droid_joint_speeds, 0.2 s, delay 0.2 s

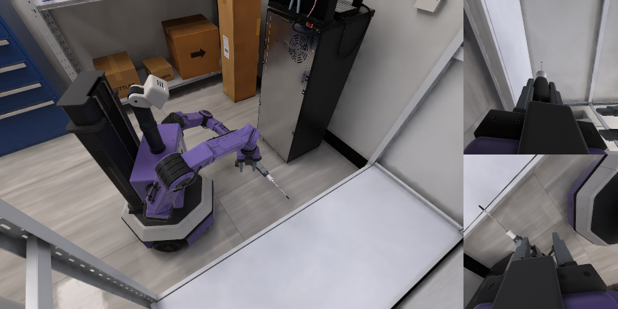R joints 159 9 40 99 3 -84 157, 440 -57 495, 0 0 -100, -100 0 0, 47. L joints 42 50 117 110 -37 -7 -8, 544 23 341, 51 -86 -5, -23 -19 95, 30. Torso joints 108. Base. Camera 354 -671 1312, 2 65 -76, 100 -6 -3

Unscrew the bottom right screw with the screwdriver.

[0.00, 0.00, 0.00, 0.00, 0.00, 0.01, 0.00, 0.50, 0.07, -0.08, -0.29, -0.14, -0.44, 0.77, -0.37, 0.79, 0.001, 0.000, 0.000, 0.00]
